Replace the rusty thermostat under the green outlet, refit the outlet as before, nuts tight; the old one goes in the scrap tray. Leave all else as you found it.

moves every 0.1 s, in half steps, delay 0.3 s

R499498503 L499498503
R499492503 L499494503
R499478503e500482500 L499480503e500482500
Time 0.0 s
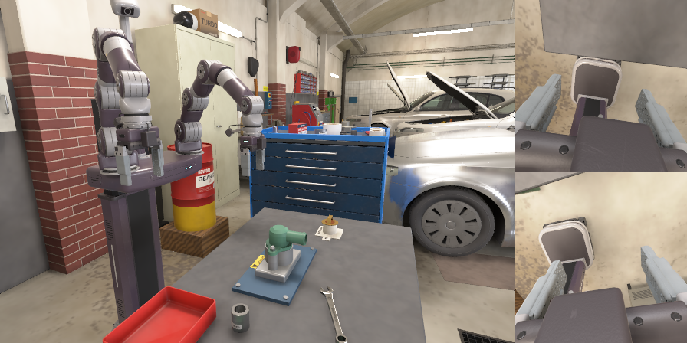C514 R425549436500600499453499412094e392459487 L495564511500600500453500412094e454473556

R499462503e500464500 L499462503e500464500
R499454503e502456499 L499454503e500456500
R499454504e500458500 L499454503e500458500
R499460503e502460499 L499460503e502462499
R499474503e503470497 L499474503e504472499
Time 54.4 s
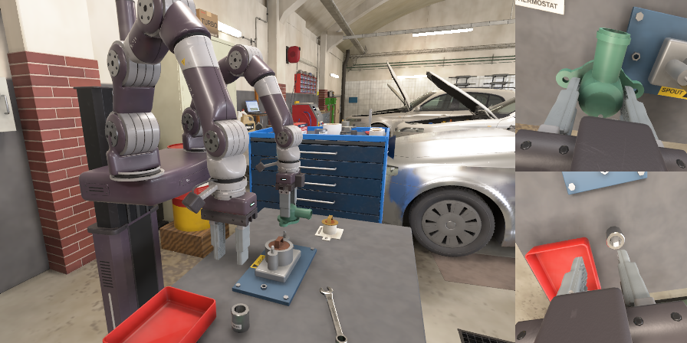C514 R486576382500600500591500459040e457460406 L522588469500600499459499409051e491471492

L501540515
L500522506
L499508503
L499502503
hold
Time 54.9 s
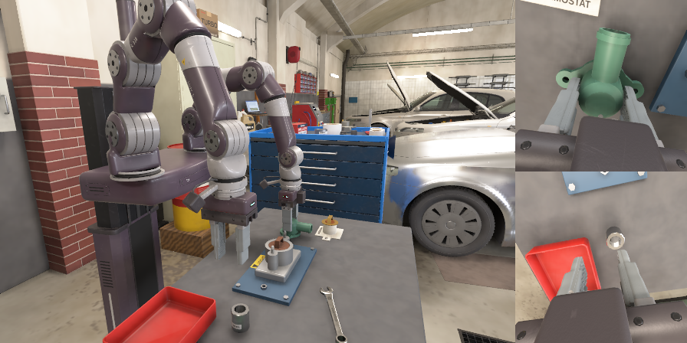C514 R486576382500600500591500459040e457460406 L524604479500600500459499409051e500482495

hold
L499502503500500500521
hold
hold
L498498501
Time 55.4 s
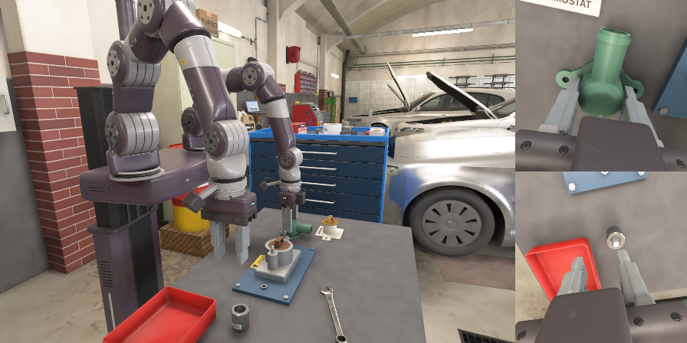C514 R486576382500600500591500459040e457460406 L525605479501600500459500409051e500483495

R499498504500500500520 L498494501
R510500522 L499472503
R523500545 L503448503498506501488
R536500570 L521438505498532501500
R547502589 L541442507500560500500
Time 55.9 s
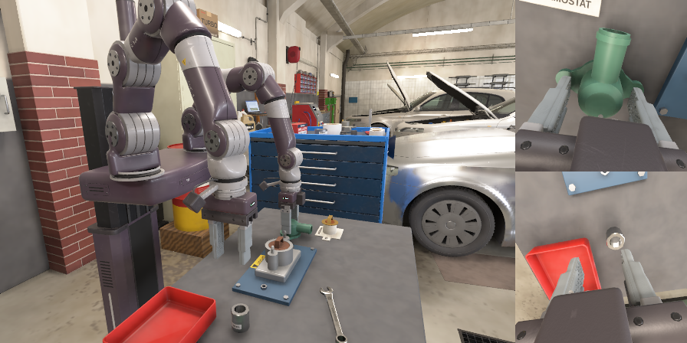C514 R486576382500600500591500459060e457460406 L525604479500600500459500409072e500483495

R553504600 L553458506503576501500
R556504603 L559474504502584499500
R556504603 L557484505500588500500
R553504600 L555486506500588500500
R546502587 L555486506500588500500
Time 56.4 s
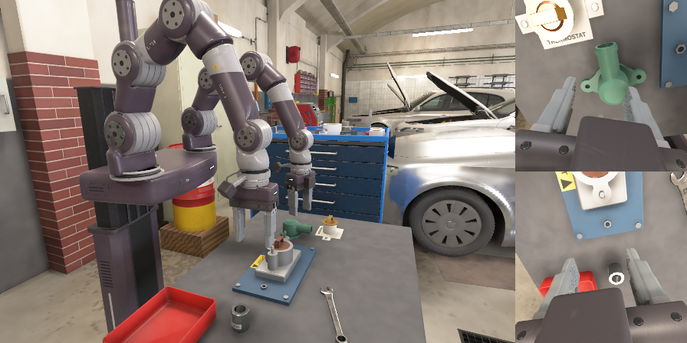C514 R499577404500600499591500459060e464460417 L534590480500600499422499438060e499475499

R535500568 L558484507499588498500
R518500538 L564482507501582497500
L563484505501570497500
L539490501499542498500
L511496500499514498500
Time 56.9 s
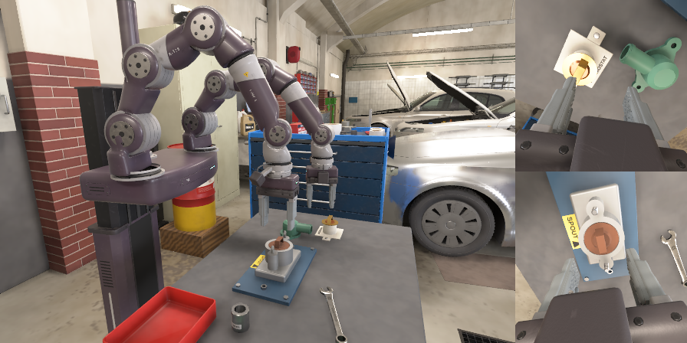C514 R512578426500600499591500459060e472463430 L551587481499600499401499516060e505479501

hold
L496498501500500500500
hold
hold
hold
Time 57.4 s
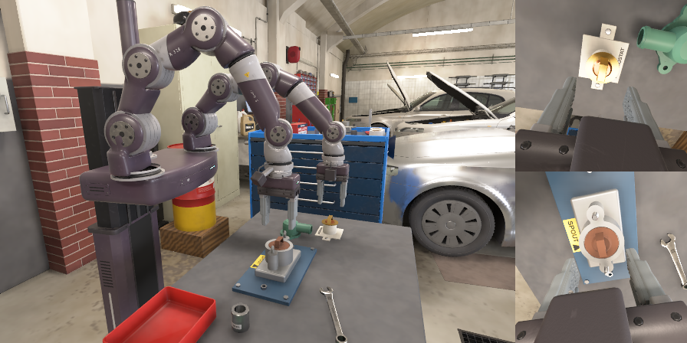C514 R512578426500600500591500459060e473463431 L558585481499600500409499541060e509483502

L498498501
hold
L497498499
hold
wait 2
R499516503500502500470
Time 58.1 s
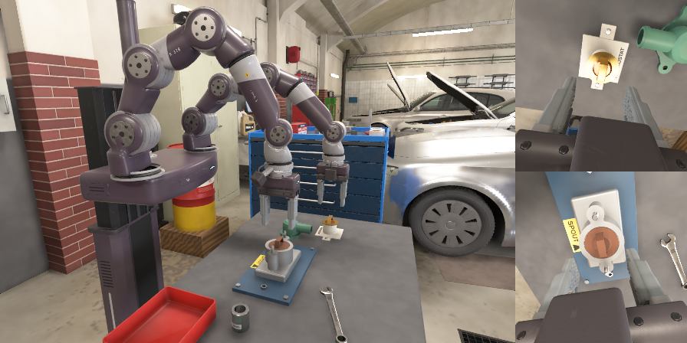C514 R512578426500600500591500459060e473463431 L558585481499600500409499541060e509483502

R501534502
R501542502500502500500
R500544500499502498500
R498536501
R496524501
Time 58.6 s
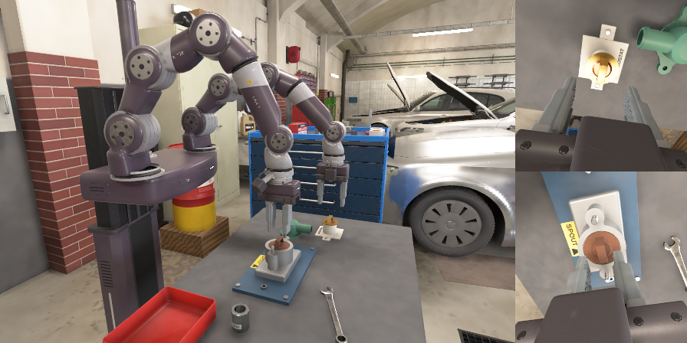C514 R513583426500600500591500458030e475466430 L558585481499600500409499541060e509483502

R496512501
hold
hold
R498498501500500500470
hold
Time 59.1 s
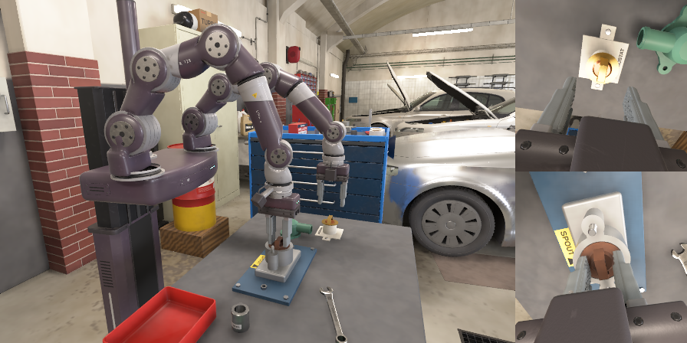C514 R513591427500600500591500457030e480472430 L558585481499600500409499541060e509483502

hold
hold
hold
hold
hold
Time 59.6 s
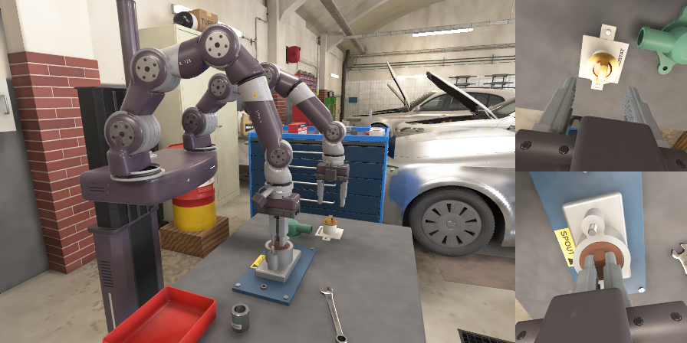C514 R513591427500600500591500457012e480472430 L558585481499600500409499541060e509483502

hold
R500498500
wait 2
R498476501
R498450501500502500500
R492432495500506500500
R481426481500510500500
R455442457499520503500
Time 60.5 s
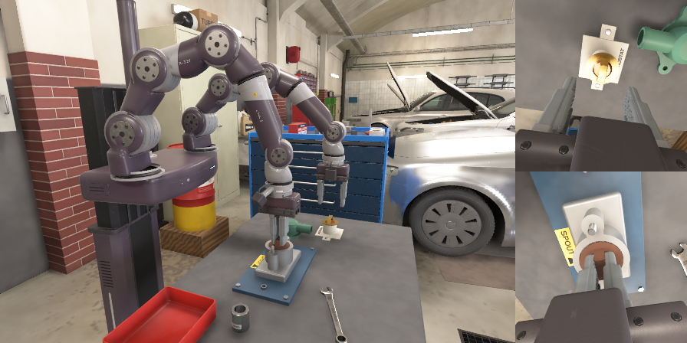C514 R513589426500600500590500457012e479471430 L558585481499600500409499541060e509483502

R431466433499532503500
R417490417500542500500
R411502411500550500500
R408510410499554503500
R406516410497556503500
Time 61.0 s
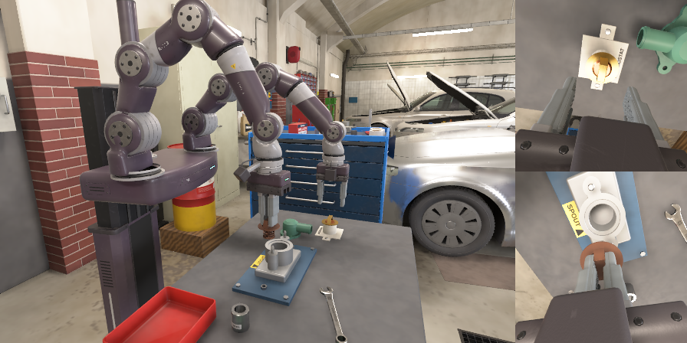C514 R504574418500600500583500444012e466458426 L558585481499600500409499541060e509483502

R406518410497558503500
R409518412499556503500
R409518412498550501500
R409518414496546501500
R422514424497536503500
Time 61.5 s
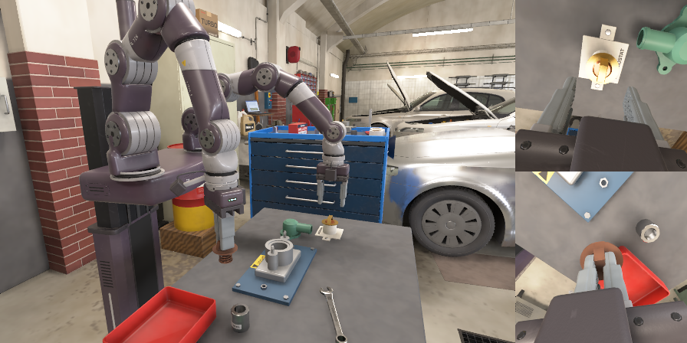C514 R479577394501600500545500411012e454457412 L558585481499600500409499541060e509483502

R437512442499524503500
R463506469
R486500490
hold
hold
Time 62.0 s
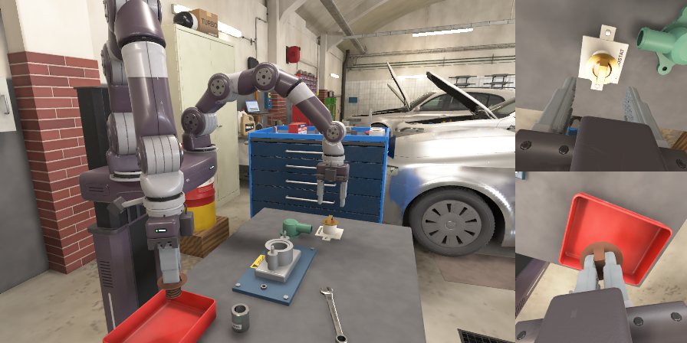C514 R457581373501600500510500400012e444460397 L558585481499600500409499541060e509483502

R499500503500502500500
hold
R498510501
R498530501
R499550503
